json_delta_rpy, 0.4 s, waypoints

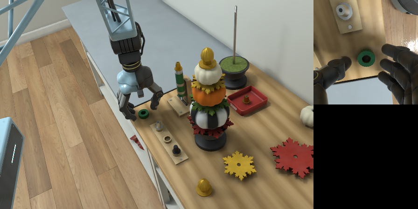R 483 425 40, -1 0 -100, -100 1 1, 54, tips 0 -39 176, 30 37 178, 0 38 178, -30 37 178. Camera 479 -327 730, 5 73 -68, 97 -21 -15

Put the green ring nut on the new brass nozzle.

{"arm": {"position": {"x": 0.1, "y": 0.6, "z": -16.3}, "rotation": {"roll": 0.1, "pitch": -0.1, "yaw": -0.1}, "grip": 0.21, "thumb": {"thumb_x": 0.0, "thumb_y": 12.4, "thumb_z": 0.0}, "index": {"index_x": 0.0, "index_y": -12.6, "index_z": 0.0}, "middle": {"middle_x": 0.0, "middle_y": -12.6, "middle_z": 0.0}, "ring": {"ring_x": 0.0, "ring_y": -12.2, "ring_z": 0.0}}}
